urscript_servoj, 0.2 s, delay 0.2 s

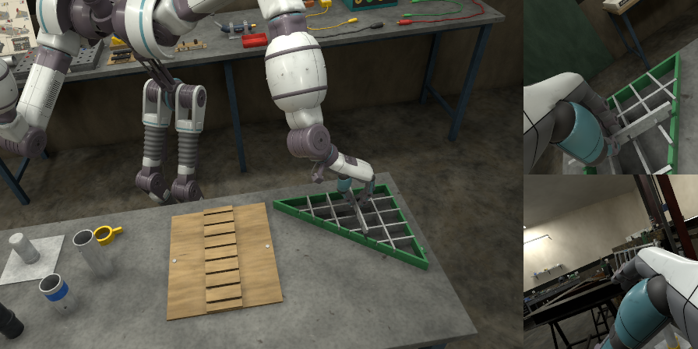R joints 69 7 -15 133 26 -86 69, 659 30 487, 39 83 -41, 90 -24 38, 119, tips 21 -14 152, 30 130 154, 6 130 155. L joints 4 124 -45 95 -96 47 -49, 340 920 65, -3 6 -100, 46 -89 -6, 0, tips 21 -48 153, 33 -68 154, 9 -67 154. Torso joints 470. Base. Camera 1122 1021 890, -66 -32 -68, -37 92 -8
servoj([1.2090, 0.1161, -0.2630, 2.3267, 0.4503, -1.5047, 1.2046]) # right
rq_move(0) # right
set_thumb([0.021, -0.014, 0.152]) # right
set_index([0.030, 0.130, 0.154]) # right
set_middle([0.006, 0.130, 0.155]) # right
servoj([0.0732, 2.1678, -0.7785, 1.6556, -1.6790, 0.8191, -0.8538]) # left
rq_move(255) # left
set_thumb([0.021, -0.048, 0.153]) # left
set_index([0.033, -0.068, 0.154]) # left
set_middle([0.009, -0.067, 0.154]) # left
set_torso([0.470])
set_base([0.000, 0.000, 0.0000])

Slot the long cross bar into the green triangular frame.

servoj([0.0594, 2.1555, -0.7680, 1.6525, -1.6940, 0.8199, -0.8370]) # left
set_thumb([0.022, -0.063, 0.147]) # left
set_index([0.032, -0.061, 0.151]) # left
set_middle([0.009, -0.060, 0.150]) # left
set_base([0.000, 0.000, 0.0001])
